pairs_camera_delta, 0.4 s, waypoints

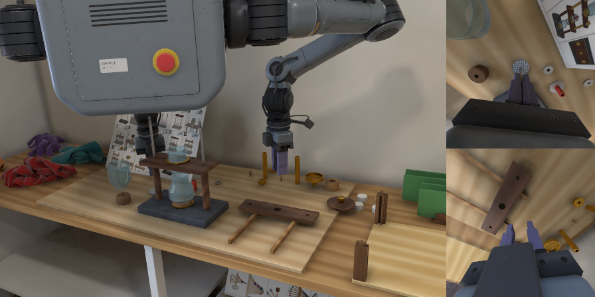R 168 59 1234, 6 95 32, -24 -29 92, 28. L -236 78 1415, 7 94 32, 96 -15 23, 6. Base. Camera 611, -7 -94 -33

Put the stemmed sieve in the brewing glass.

R: position x=+0 y=+0 z=+0 | L: position x=+42 y=-128 z=-59 rotation rx=+0.1 ry=+0.0 rz=+0.0 grip=-6 | base forward=+0 left=+0 turn_left=+0.0
